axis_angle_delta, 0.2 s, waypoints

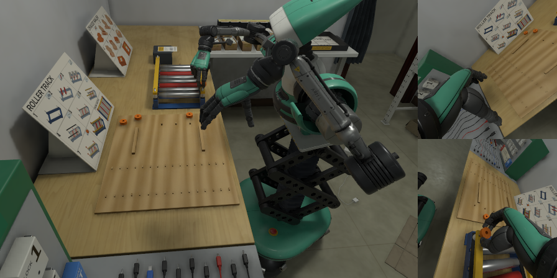R 423 -219 123, 0 0 -100, 38 92 1, 22, tips 15 29 124, 23 66 125, 6 65 125, -10 42 56, -22 41 51. L 419 344 302, 0 0 -100, -99 17 0, 96, tips 15 12 123, 21 -106 124, 4 -106 125, -13 -107 122, -28 -104 102. Base. Camera 550 924 710, -11 -78 -62, -99 11 4

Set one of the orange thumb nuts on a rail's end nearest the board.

right position: 0.0 0.0 -0.6; gripper: 0.7; thumb: 0.1 1.3 -0.4; index: -0.1 -0.7 -0.2; middle: 0.0 -0.6 -0.2; ring: 0.0 0.0 0.0; little: 0.0 0.0 0.0
left position: 0.0 0.0 0.0
base: 0.0 0.0 0.0
